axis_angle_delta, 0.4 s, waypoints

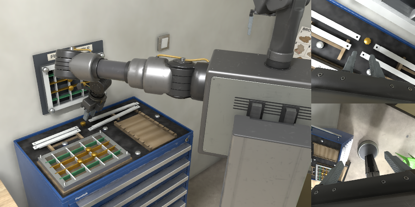R 489 12 497, 0 0 -100, 0 -100 0, 110. L 338 721 78, 13 39 -91, 95 -32 0, 34. Base. Camera -797 114 850, 85 22 -49, 26 -96 3

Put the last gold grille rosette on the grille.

right position: 0.0 0.0 0.0
left position: 2.6 3.4 -3.3; rotation: 0.58 -0.17 0.79 9.2
base: 0.0 0.0 0.0
